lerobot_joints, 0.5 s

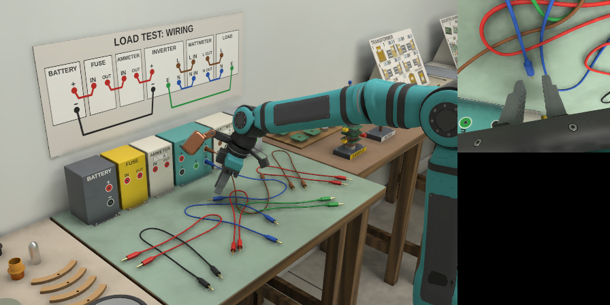R joints 17 0 111 20 52 -52, 695 -127 49, 36 18 -91, -43 90 0, 24. Camera 106 1005 742, 40 -82 -42, -90 -44 0
{"j1.pos": 16.7, "j2.pos": 0.2, "j3.pos": 111.3, "j4.pos": 20.3, "j5.pos": 52.1, "j6.pos": -52.5, "grip.pos": 22}

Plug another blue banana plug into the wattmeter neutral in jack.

{"j1.pos": 16.6, "j2.pos": 1.1, "j3.pos": 113.6, "j4.pos": 20.4, "j5.pos": 48.3, "j6.pos": -51.0, "grip.pos": 19}
